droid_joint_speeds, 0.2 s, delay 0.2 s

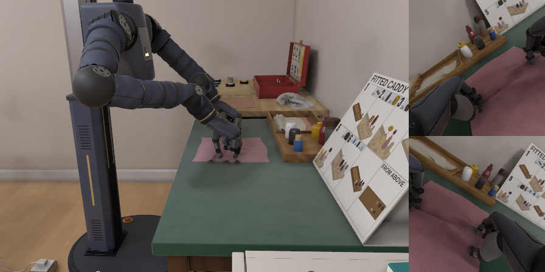R joints 23 70 -55 129 23 -56 72, 418 -252 765, 0 13 -99, 100 -1 0, 16, tips 15 25 124, 15 69 125, 6 43 74, -10 40 66, -22 39 59. L joints 44 11 -81 110 9 -93 86, 420 -76 765, 1 -12 -99, -100 2 -1, 0, tips 15 -38 124, 24 -48 125, 5 -48 124, -10 -43 56, -22 -42 51. Torso joints 638. Base. Camera 453 -1313 1150, -10 95 -29, 100 9 -3

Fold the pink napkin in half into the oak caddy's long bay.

[0.04, 0.00, 0.02, 0.02, 0.05, -0.04, -0.02, 0.83, 0.000, 0.000, 0.000, 0.000, -0.013, 0.000, 0.000, 0.000, 0.000, 0.000, 0.000, 0.000, 0.000, 0.000, 0.000, 0.03, -0.03, 0.04, 0.05, 0.04, -0.08, -0.03, 1.00, -0.007, 0.046, 0.023, 0.005, -0.019, 0.009, 0.003, -0.021, 0.013, 0.000, 0.000, 0.000, 0.000, 0.000, 0.000, 0.001, 0.000, 0.000, 0.00]
